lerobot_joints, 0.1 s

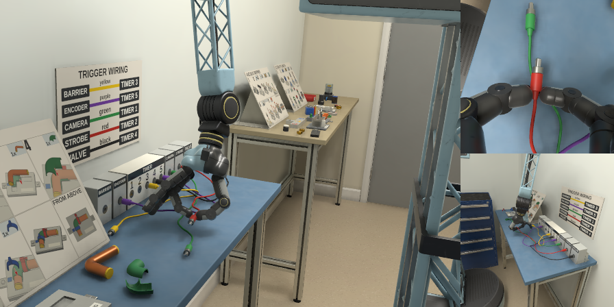R joints 32 79 -1 112 -99 -26 51, 443 -114 901, 2 48 -88, 97 19 12, 7, tips 0 -18 158, 30 105 171, 0 13 160, -30 105 171. Torso joints 915. Camera 48 921 1350, 28 -93 -25, -95 -30 6
{"j1.pos": 32.1, "j2.pos": 79.5, "j3.pos": -1.0, "j4.pos": 111.7, "j5.pos": -99.2, "j6.pos": -25.8, "j7.pos": 51.4, "grip.pos": 5, "thumb_x.pos": 0.0, "thumb_y.pos": -17.8, "thumb_z.pos": 158.0, "index_x.pos": 30.3, "index_y.pos": 104.8, "index_z.pos": 171.2, "middle_x.pos": 0.0, "middle_y.pos": 13.0, "middle_z.pos": 159.8, "ring_x.pos": -30.3, "ring_y.pos": 104.9, "ring_z.pos": 171.1, "t1.pos": 915.3}

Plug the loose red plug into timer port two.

{"j1.pos": 31.9, "j2.pos": 79.4, "j3.pos": -1.1, "j4.pos": 111.7, "j5.pos": -99.5, "j6.pos": -26.0, "j7.pos": 51.8, "grip.pos": 0, "thumb_x.pos": 0.0, "thumb_y.pos": -15.2, "thumb_z.pos": 156.6, "index_x.pos": 30.3, "index_y.pos": 101.8, "index_z.pos": 172.4, "middle_x.pos": 0.0, "middle_y.pos": 8.2, "middle_z.pos": 157.6, "ring_x.pos": -30.3, "ring_y.pos": 101.6, "ring_z.pos": 172.5, "t1.pos": 915.2}
